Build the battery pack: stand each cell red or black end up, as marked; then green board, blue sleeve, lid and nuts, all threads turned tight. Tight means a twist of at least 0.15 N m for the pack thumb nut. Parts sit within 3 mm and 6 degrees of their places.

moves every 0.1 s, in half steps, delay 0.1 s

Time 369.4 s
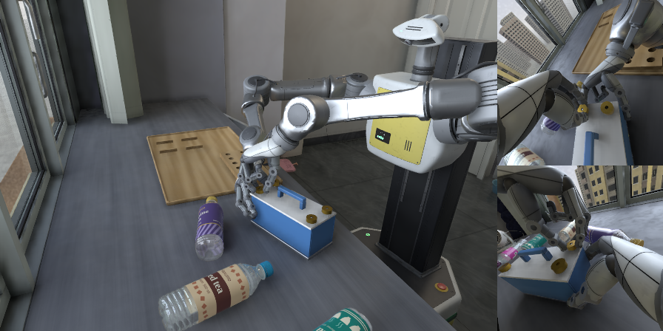C526 R512623433553558438424500435084t510501634i526604637m508599636r489546560e508578567 L507606427502600499590498456013t516464634i526435636m507434635r489454560e611542389

Rt491531498 L500498498502602498500t501471488
Rt491531498 L500498500502604498500t501471488i496517493
Rt491531498 L500498500502606498500t501472488e403542581
Rt491531498 L502500500502606500500t501472488e392518603
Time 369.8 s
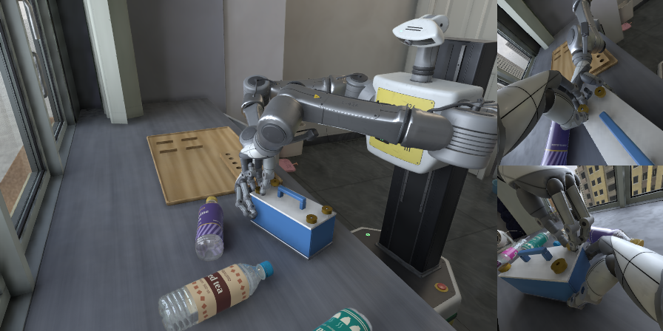C526 R512623432553558438424500435084t510501634i527604637m508599636r489546560e508578567 L507606427501600499538499407013t516464634i527434636m507434635r489454560e599559392

Rt491531498 L502498502500586500500t501472488
Rt491531498 L504498503500546498500t501472489
Rt491531498 Lt501472488
Rt491531498 Lt501472488
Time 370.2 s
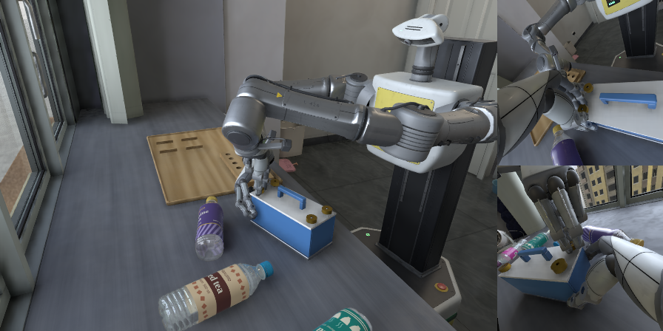C526 R512623432553557438424500435084t510501634i527604637m508599636r489546560e508578567 L506606427501600501480501402013t516463634i526434635m507434635r489454560e583562408

Rt491531498 Lt501472488
Rt491531498 Lt501472488
Rt491531498 Lt501472488
Rt491531498 Lt500472488
Rt491531498 L502498502t500472488
Rt491531498 Lt500472488
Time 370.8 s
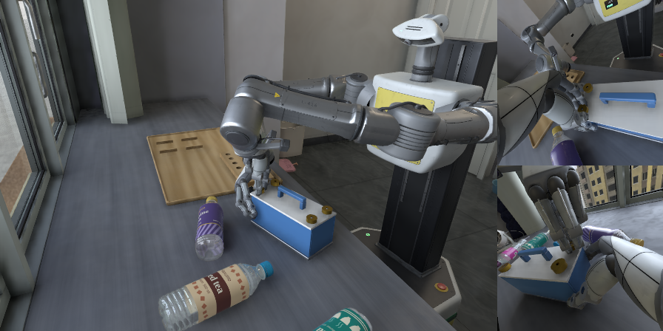C526 R512623433553557438424500435084t510501634i527604637m508599636r489546560e508578567 L506606427501600500480501402013t516464634i526434635m507434635r489454560e583561409

Rt491531498 Lt500472488
Rt491531498 Lt500472488
Rt491531498 Lt500477492i497514495m500511496
Rt491531498 Lt500491497i499505498m500504498
Rt491531498i500495501 L504494501t500501500i500499500m499500500
Rt491531498 L504486501m500499500
Rt491531498 L504476503500496502500
